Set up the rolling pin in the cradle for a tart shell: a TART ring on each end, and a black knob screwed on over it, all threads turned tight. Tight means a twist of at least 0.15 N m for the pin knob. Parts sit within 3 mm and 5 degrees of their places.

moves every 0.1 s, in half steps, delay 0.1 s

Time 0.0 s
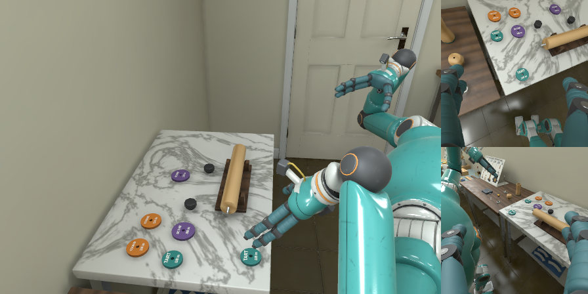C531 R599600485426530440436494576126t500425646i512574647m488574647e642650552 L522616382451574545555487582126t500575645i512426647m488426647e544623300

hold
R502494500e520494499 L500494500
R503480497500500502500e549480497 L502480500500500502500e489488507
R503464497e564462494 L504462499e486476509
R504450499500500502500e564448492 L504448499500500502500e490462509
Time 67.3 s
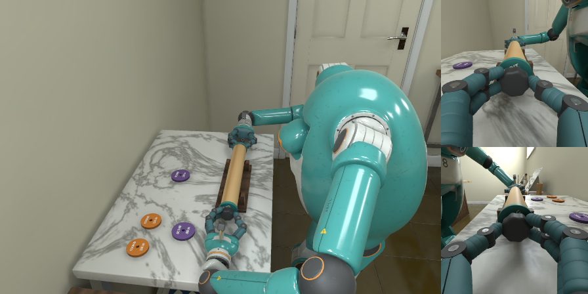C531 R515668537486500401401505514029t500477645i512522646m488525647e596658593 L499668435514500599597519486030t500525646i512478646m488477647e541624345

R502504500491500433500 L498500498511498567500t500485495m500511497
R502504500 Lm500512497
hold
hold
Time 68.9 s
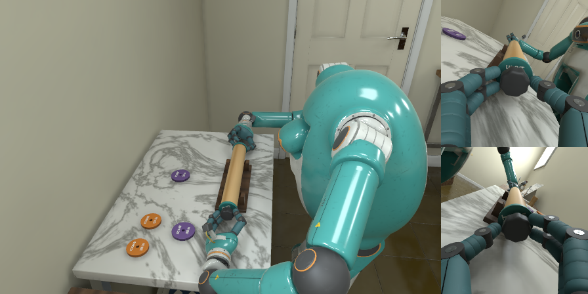C531 R515668537486500401422439511035t500474645i512526646m488526647e597664586 L499668435514500599586451488036t500527645i512474647m488474647e538620346

R500498498501500504500t500504501i500501501m500501500 Lt500501500i500505500m500505500
R502500498499500492500t500504499i500497499m500496498 L500500500501500508500i500500499m500502500
R502500500495500466500t500512496i500491497m500489497 L500500500505500536500t500490497i500505498m500505498
R500498500492500439500t500519492i500484495m500482494 L500500500508500561500t500481494i500511496m500510496
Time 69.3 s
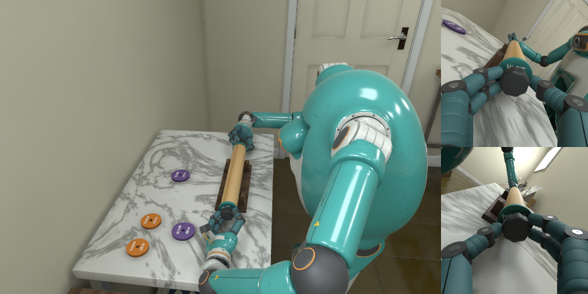C531 R515668537486500401422438512031t500476645i512525647m488525647e597665585 L499668435514500599586450488033t500527646i512477646m488477647e537620346

R500500500490500427500t500514495i500488497m500486496e502474532 L500500500510498571500t500476491i500517494m500516494
R500500500490500427500t500513495i500490497m500488496 L500500500512498573500t500478492i500517495
R500500502490500425500t500515495i500488497m500486496 L498500498512498575500m500516495
R500500502488500425500t500517493i500486496m500484495 L498500498510500575500
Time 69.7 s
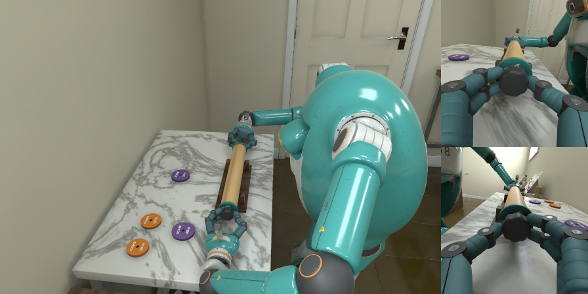C531 R515668536485500401402487514029t500477645i512524646m488524646e597660591 L499668435514500599599501486028t500523645i512477646m488478646e540622345

R500502500488500425500t500519492i500485495m500483494 L500500498510498575500
R500502500489498431500 L500500498511498569500
R500500502494500454500m500484495 L500500498506500546500
L498498500502500518500
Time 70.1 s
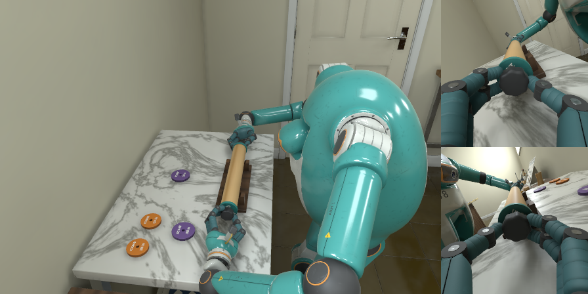C531 R515668536486500401408537513028t500478645i512523646m488523646e596655595 L499668435514500599586550488028t500523645i512477646m488479646e543626345

L500498500
hold
hold
R500500502499500496500t500515494i500488496m500487496 L500500498500500502500t500483494i500514495m500512496
Rt500506498i500495499m500495499 L500500498501500504500t500493498i500506499m500505499
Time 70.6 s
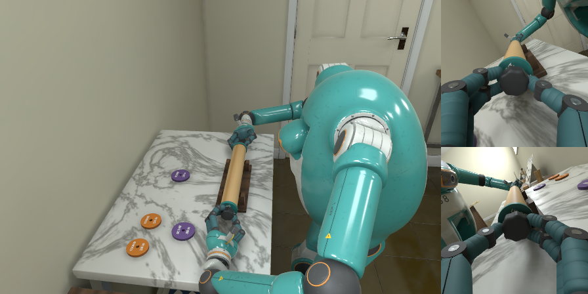C531 R515668536485500401409540514028t500478645i512524646m488523646e596655596 L499668436514500599584553488028t500523645i512477646m488479646e543627345

Rt500499500i500501500m500501500 Lt500501500i500499500m500499500
R500500500501500508500t500498500i500502500m500502500 L500498500499500494500t500502500i500498500m500498500
R500500500506500542500t500497500i500503500m500503500e499510490 L500498500494500458500t500502500i500497500m500497500
R500500500510500577500t500497500i500503500m500504500 L500500500489502421500t500503500i500496500m500496500
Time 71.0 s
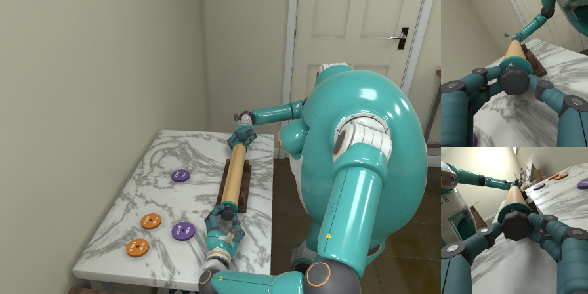C531 R515668536485500401409539514032t500475645i512525646m488524646e596655596 L499668435514500599585552488032t500526645i512476647m488478647e543626345

R500500500515500595500m500503500 L500500500487502405500t500504500i500496500m500494500
R500500500515500599500t500501500i500499500m500499500 L500502500485502401500t500501500i500499500m500497500
R500500500516500601500t500501500m500499500 L500500500485502401500t500499500m500499500
R500500500512500591500t500503500i500496500m500497500e498526472 L500500500485502407500t500496500i500504500m500505500
